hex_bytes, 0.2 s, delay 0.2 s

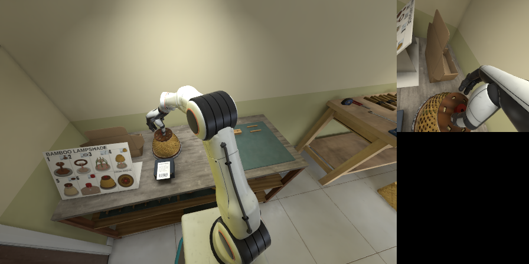R -271 622 636, 0 100 -2, -83 1 56, 66, tips 21 17 177, 33 104 178, 9 105 178, -14 57 93, -30 55 84. Base. Camera 823, 0 71 71, 100 0 0

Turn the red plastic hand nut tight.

783894803800800800A797F282A7FE800800800800800800800800800800800800800800800
